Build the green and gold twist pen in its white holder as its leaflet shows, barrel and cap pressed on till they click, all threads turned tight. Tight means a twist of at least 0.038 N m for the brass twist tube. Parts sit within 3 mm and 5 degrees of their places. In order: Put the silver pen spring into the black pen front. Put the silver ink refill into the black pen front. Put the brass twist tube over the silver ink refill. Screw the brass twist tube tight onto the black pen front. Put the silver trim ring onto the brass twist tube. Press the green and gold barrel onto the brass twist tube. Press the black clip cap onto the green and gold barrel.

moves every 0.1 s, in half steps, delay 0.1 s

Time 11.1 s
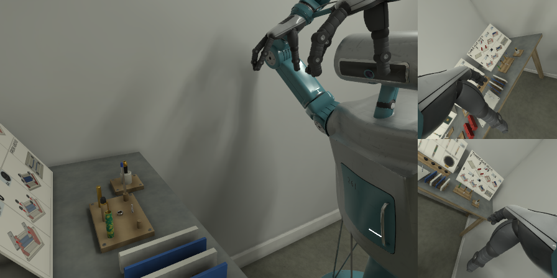C519 R547509435500600500401500485096t515488623i521606624m504606625e564501499 L552503348500600500599500516096t515512623i521394624m504394625e595500298

hold
R500502500 L500502500
Re502496504 Le503496496
R498502501e503490507 L498502501e506492493
Re505486511 Le508486489
Re506484513 Le510484489
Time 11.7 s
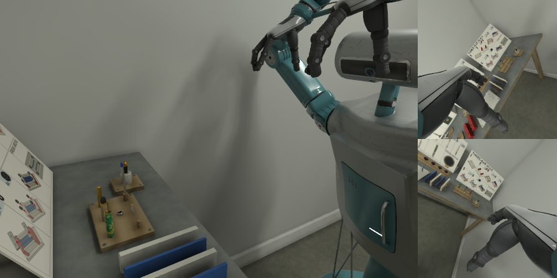C519 R547509435500600500401500485096t515488623i521606624m504606625e565499500 L552503348500600500599500516096t515512623i521394624m504394625e596499297

Re507480515 Le511482486
Re509478515 Le513480485
Re509476515 Le514478487
Re509476514 Le514478487
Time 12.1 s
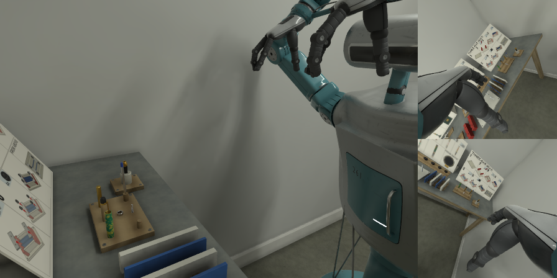C519 R547509435500600500401500485096t515488623i521606624m504606625e566495503 L552503348500600500599500516096t515512623i521394624m504394625e599494294

R500500500e510478513 L500500500e515478489
Re510480511 Le514480491
R500500500e506484508 Le510484493
R500498500e505486506 L500498500e506486495
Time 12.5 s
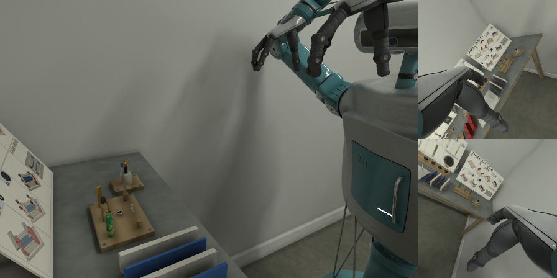C519 R547509435500600500401500485096t515488623i521606624m504606625e568490506 L552503348500600500599500516096t515512623i521394624m504394625e601490292

Re504490503 Le505492497
hold
hold
hold
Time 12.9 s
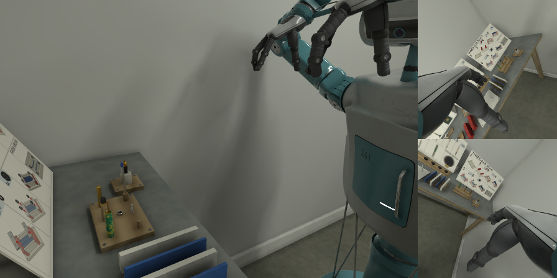C519 R547509435500600500401500485096t515488623i521606624m504606625e569489506 L552504348500600500599500516096t515512623i521394624m504394625e602489292

hold
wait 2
L500500500
R500500500
Re501496502 Le501498497
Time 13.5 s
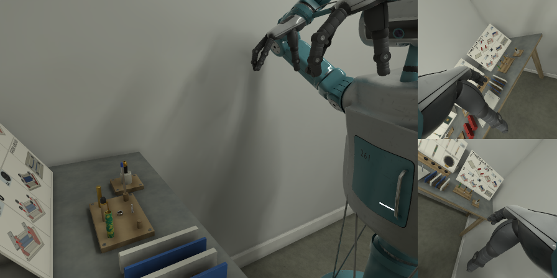C519 R547509435500600500401500485096t515488623i521606624m504606625e569489506 L552503348500600500599500516096t515512623i521394624m504394625e602489292

L500502500
Re504492503 Le505492497
R500502500e504492505 Le505490497
Re504488505 Le507488497
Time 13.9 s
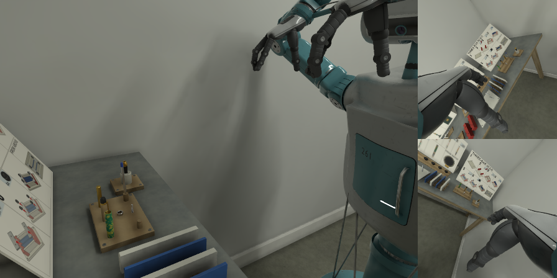C519 R547509435500600500401500485096t515488623i521606624m504606625e569488507 L552504348500600500599500516096t515512623i521394624m504394625e603488291

R500502500e504490505 Le505490496
Re505488506 Le506488495
Re505486506 Le506486495
Re505484506 Le508484494
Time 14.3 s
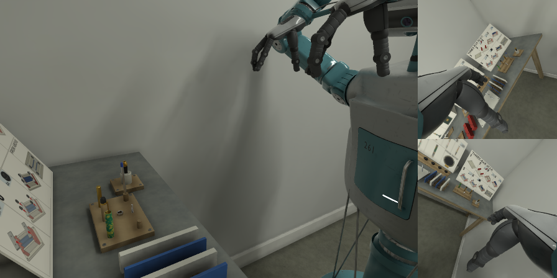C519 R547509435500600500401500485096t515488623i521606624m504606625e570485508 L552504348500600500599500516096t515512623i521394624m504394625e604485290

Re505482506 Le509482496
Re508482507 Le511480495
Re508480507 Le511480495
Re508478507 Le509480496
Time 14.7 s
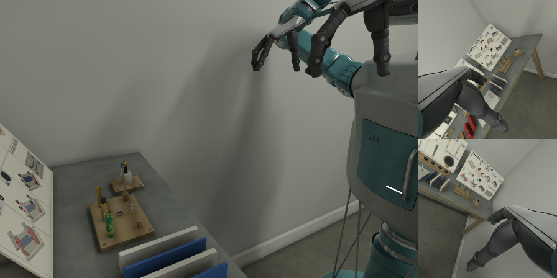C519 R547509435500600500401500485096t515488623i521606624m504606625e572481509 L552504348500600500599500516096t515512623i521394624m504394625e606481289

Re508476507 Le511478495
Re507476506 L500502500e511476495
Re507476506 Le511474495
Re507476506 Le509474496
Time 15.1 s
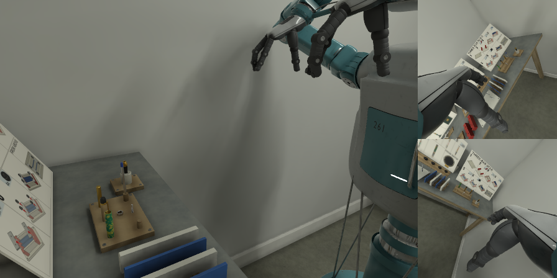C519 R547509435500600500401500485096t515488623i521606624m504606625e573477510 L552504348500600500599500516096t515512623i521394624m504394625e608477289

Re507476506 Le509474496
Re507474506 Le509474496
Re507474506 Le509474496
Re506474504 Le507474497
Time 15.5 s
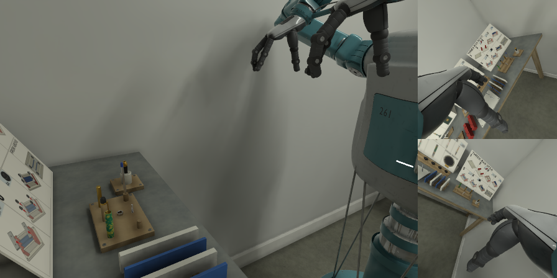C519 R547509435500600500401500485096t515488623i521606624m504606625e574472511 L552504348500600500599500516096t515512623i521394624m504394625e610472288

R500502500e506474504 Le508472498
Re505474502 Le508472498
Re504476503 L500500500e506474499
Re504474503 Le506474499
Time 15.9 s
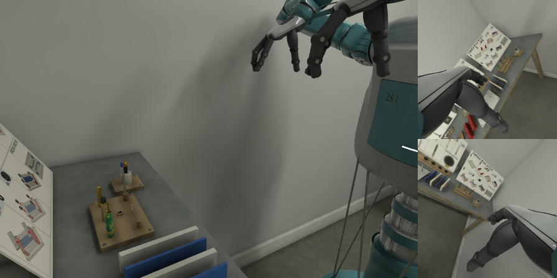C519 R547509435500600500401500485096t515488623i521606624m504606625e575465512 L552504348500600500599500516096t515512623i521394624m504394625e612465287

Re505474502 Le506474499
Re503478501 Le504476500
Re503478501 Le504476500
Re503478501 Le504476500
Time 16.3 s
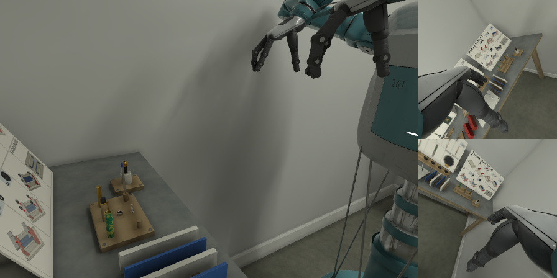C519 R547509435500600500401500485096t515488623i521606624m504606625e576460512 L552504348500600500599500516096t515512623i521394624m504394625e613460287

Re502480499 Le503478501
Re502480499 Le503478501
Re502480499 Le501478502
Re502480499 Le502478499
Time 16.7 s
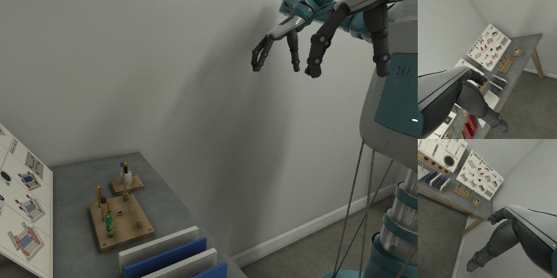C519 R547509435500600500401500485096t515488623i521606624m504606625e576456512 L552504348500600500599500516096t515512623i521394624m504394625e613455288

Re502478499 Le502476499
Re501476497 Le501476502
Re501476497 Le501476502
Re501480497 Le499478503
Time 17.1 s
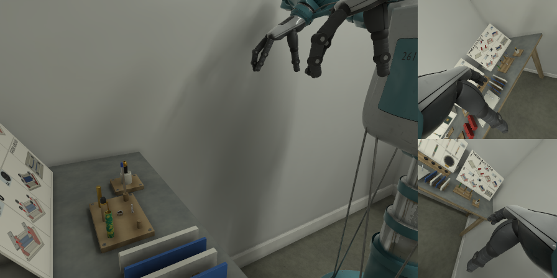C519 R547509435500600500401500485096t515488623i521606624m504606625e577451511 L552504348500600500599500516096t515512623i521394624m504394625e613450288

R501498502e501480497 L500498500e501476502
Re501480497 Le501478502
Re501482497 Le499480503
Re498482496 Le499480503
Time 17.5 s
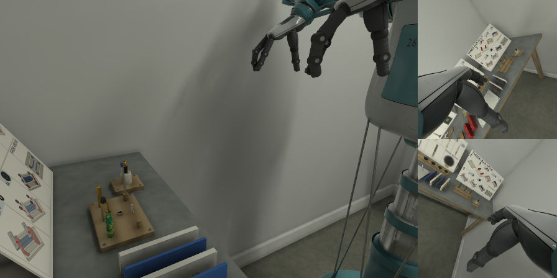C519 R547509435500600500401500485096t515488623i521606624m504606625e577448511 L552504348500600500599500516096t515512623i521394624m504394625e613446288

Re499478494 Le499476503
Re499476494 Le499476503
Re499478494 Le497476504
R500500500e500482496 Le499478503
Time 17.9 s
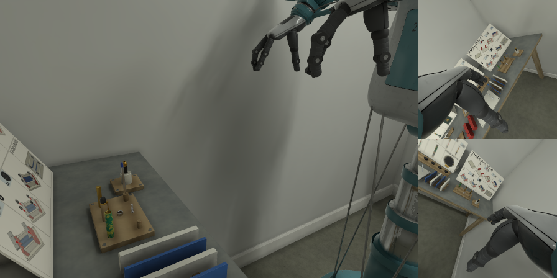C519 R547509435500600500401500485096t515488623i521606624m504606625e576443510 L552504348500600500599500516096t515512623i521394624m504394625e613441289

Re500484496 Le497482504
hold
Re500488496 Le499486503
L502500499
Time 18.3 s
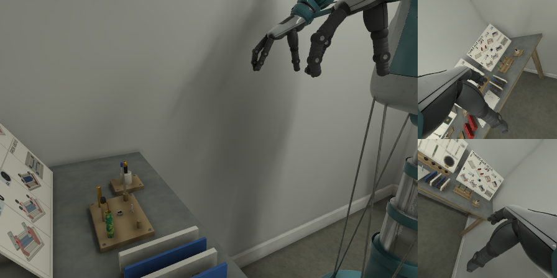C519 R547509435500600500401500485096t515488623i521606624m504606625e576440509 L552504348500600500599500516096t515512623i521394624m504394625e612438290

Re500486496 L500496500e498486501
Le500490500
Re499488498 Le501490502
L500500500
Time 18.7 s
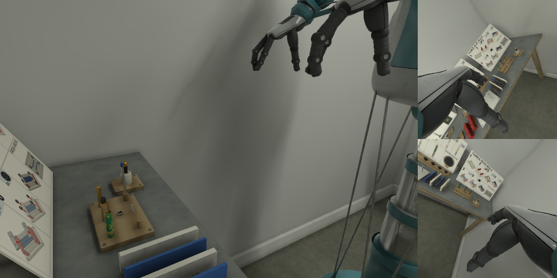C519 R547509435500600500401500485096t515488623i521606624m504606625e576438509 L552504348500600499599500516096t515512623i521394624m504394625e612436290

R500496500e500494500 Le501494502
L500498500
hold
hold
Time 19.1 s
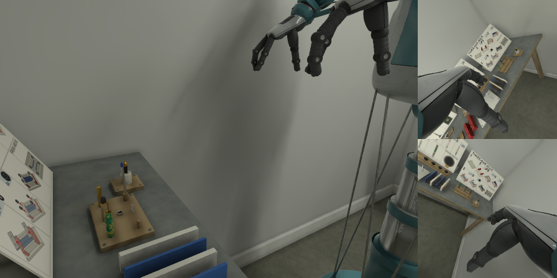C519 R547509435500600500401500485096t515488623i521606624m504606625e576437508 L552503348500600500599500516096t515512623i521394624m504394625e612435290

hold
hold
Le505522496
Le509544491
Le512558492
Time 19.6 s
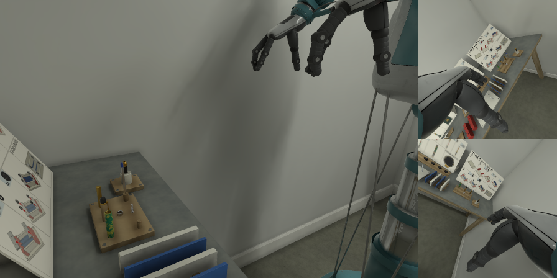C519 R547509435500600500401500485096t515488623i521606624m504606625e576437508 L552503348500600500599500516096t515512623i521394624m504394625e613439289

Le513560494
Le514560496
Le512560501
Le511556504
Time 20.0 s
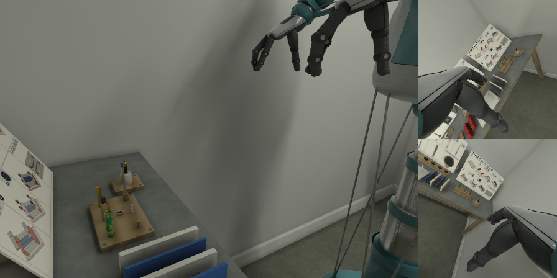C519 R547509435500600500401500485096t515488623i521606624m504606625e576437508 L552503348500600500599500516096t515512623i521394624m504394625e615452289

Le511558508
Le511560510
Le511560515
Le510556517
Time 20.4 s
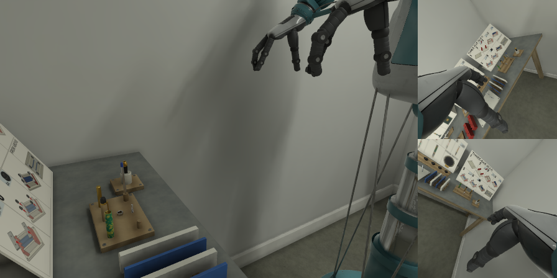C519 R547509435500600500401500485096t515488623i521606624m504606625e576437508 L552503348500600500599500516096t515512623i521394624m504394625e618464291

hold
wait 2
L500500500
Rm500497500
Ri498500500m500480498
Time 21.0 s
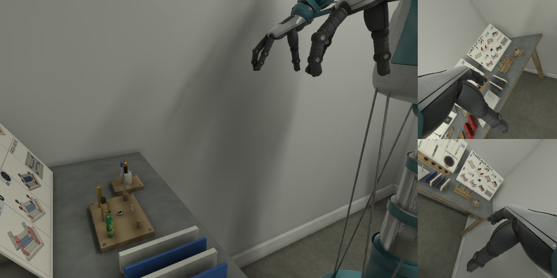C519 R547509435500600500401500485096t515488623i521606624m504606625e576437508 L552503348500600500599500516096t515512623i521394624m504394625e619468292

Ri496500500m500453483
Ri495500500m502445459
Rm502462455
Ri498500500m502485468
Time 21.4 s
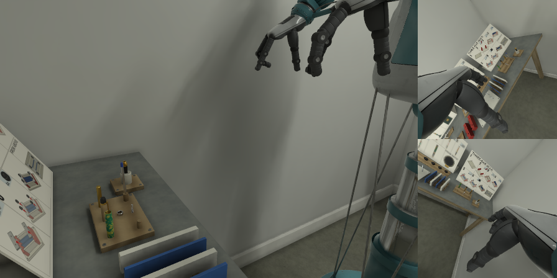C519 R547509435500600500401500485075t515488623i517605624m505550596e576437508 L552503348500600500599500516096t515512623i521394624m504394625e619468292

hold
hold
Rm500500499
R499502498
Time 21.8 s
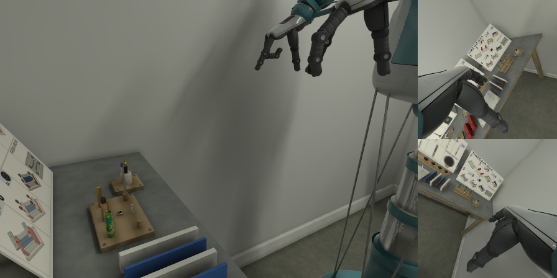C519 R547509435500600500401500485072t515488623i516605624m506543575e576437508 L552503348500600500599500516096t515512623i521394624m504394625e619468292

R503504492499498498500
R508508485498494496500e497512499
R514514474495490494500e497524493
R521520464493486490500e495530489
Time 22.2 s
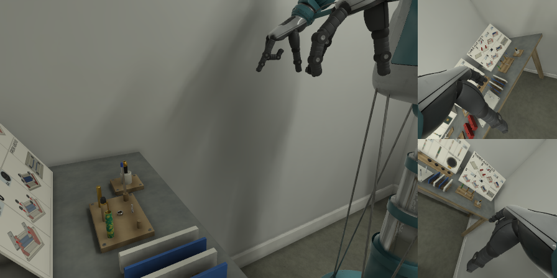C519 R548510433502600499402501482072t515488623i516606624m506543575e576438508 L552503348500600500599500516096t515512623i521394624m504394625e619468292

R525522453490482489500e494534487
R532526445490480487500e494546483
R538528436487478486500e495556480
R544528429483476483500e499564478
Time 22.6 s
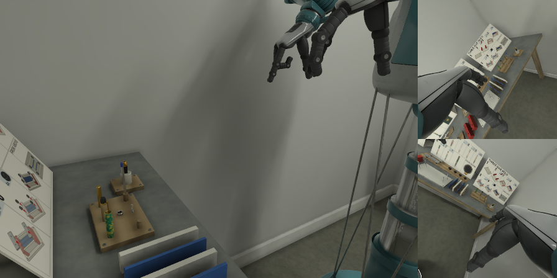C519 R556516420512599492406509467072t515488623i516606624m506543575e574448504 L552503348500600500599500516096t515512623i521394624m504394625e619467292

R549526424479474483500e504568480
R551522421475474483500e510574480
R554520417472476482500e516582477
R556516417467478482500e524588476
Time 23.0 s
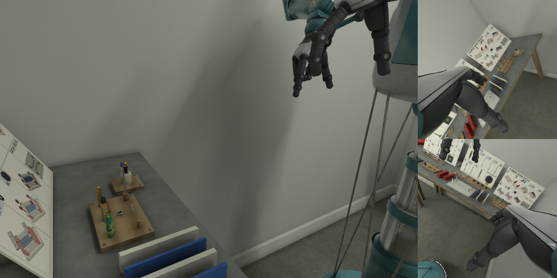C519 R567520403527594480415514449072t515488623i516606624m506543575e576464499 L552503348500600500599500516096t515512623i521394624m504394625e619467292

R552510418464482484500e534590478
R546504423461486483500e544592480
R540500430459490484500e552592480
R532498436460496485500e563590479
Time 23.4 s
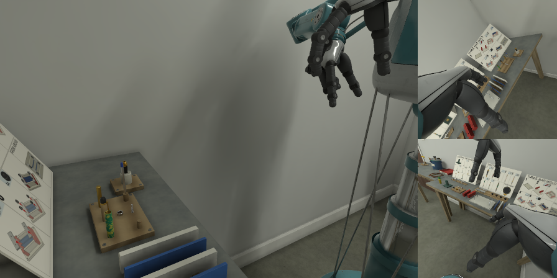C519 R577521386542582460423508436072t515488623i516606624m506543575e584482494 L552503348500600500599500516096t515512623i521394624m504394625e619468292

R522500448459502488500e572586480
R512502459462508489500e580580483
R503508472464514490500e587574484
R492516484466518489500e594566483
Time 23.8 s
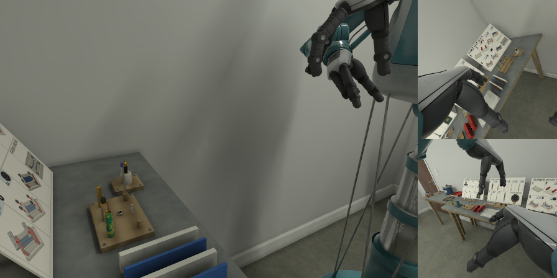C519 R580521377546564439421498439072t515488623i516606624m506543575e600499490 L552503348500600500599500516096t515512623i521394624m504394625e619468292

R488526497472522491500e597558486
R485534509477526493500e598548488
R483542521481530493500e597538490
R485548529486530493500e594530489
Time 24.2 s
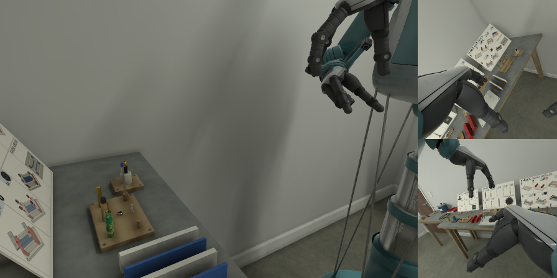C519 R577527377537549421411493455072t515488623i516606624m506543575e619509488 L552503348500600500599500516096t515512623i521394624m504394625e619468292

R488554536490530493500e590522489
R493558541495530494500e583514490
R498556543499528494500e575508491
R502552541502524495500e565506492
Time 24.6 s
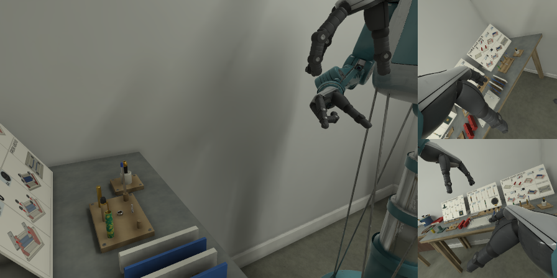C519 R575538385522544413403496474072t515488623i516606624m506543575e637512486 L552503348500600500599500516096t515512623i521394624m504394625e619467292

R502548539502520495500e556504492
R504542533503516496500e546500494
R506532526503512496500e535498495
R504520518501508497500e522498496
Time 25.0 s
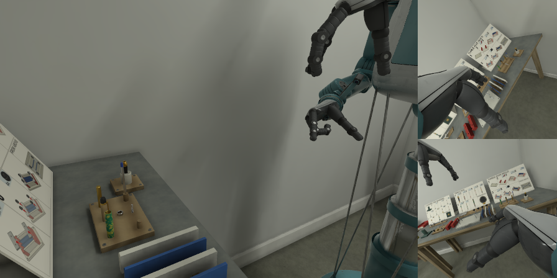C519 R575547392512545412401499486072t515488623i516606624m506543575e646512485 L552503348500600500599500516096t515512623i521394624m504394625e619467292

R502510510502504499500e513500499
hold
hold
hold
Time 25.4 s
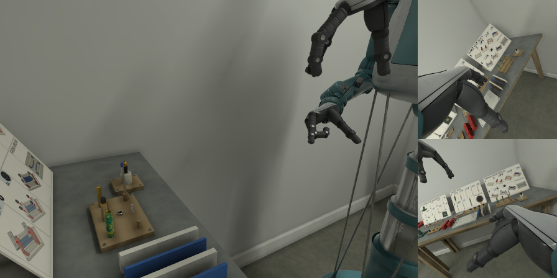C519 R575548394511546412401500488072t515488623i516606624m506543575e648512485 L552503348500600500599500516096t515512623i521394624m504394625e619468292

B502500499
B507500498
B516501495
R496502500 B526501492
B535502489
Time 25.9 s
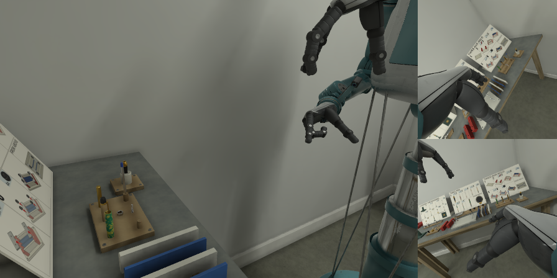C519 R571548394510546412401500489072t515488623i516606624m506543575e642512484 L547503348500600500599500515096t515512623i521394624m504394625e611468292

B543502487
B550502485
B556502483
B560502481
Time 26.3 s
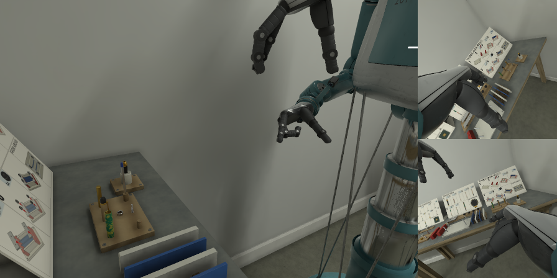C519 R551548393506546411400500493072t515488623i516606624m506543575e625512481 L525503349500600500599500510096t515512623i521394624m504394625e584468290

B564502480
B567503479
B569503478
B569502478
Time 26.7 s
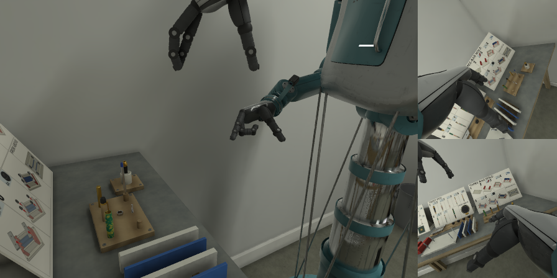C519 R521548395501546411400500499072t515488623i516606624m506543575e601512477 L493503352500600500600500504096t515512623i521394624m504394625e548468289

B568502479
B565502480
B562502481
B557502482
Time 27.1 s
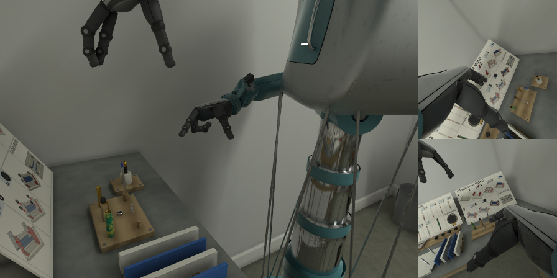C519 R491548398495546411400500505072t515488623i516606624m506543575e576512476 L461503358500600500600500498096t515512623i521394624m504394625e512468291

B551502484
B544502486
B537502488
B529502491
